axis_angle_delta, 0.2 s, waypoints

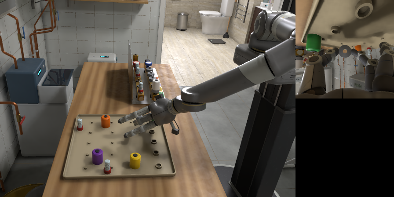R 603 24 61, 45 -62 -64, 84 53 8, 34, tips 0 -29 176, 30 108 170, 0 28 178, -30 105 171. Base. Camera 891 944 677, -28 -84 -47, -96 28 6

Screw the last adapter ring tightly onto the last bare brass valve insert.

position: 0.1 0.0 0.4; rotation: 0.86 0.51 0.00 3.3; gripper: 2.0; thumb: 0.0 0.5 -0.1; index: 0.0 -0.2 0.1; middle: 0.0 -0.8 -0.2; ring: 0.0 0.0 0.0
base: 0.0 0.0 0.0
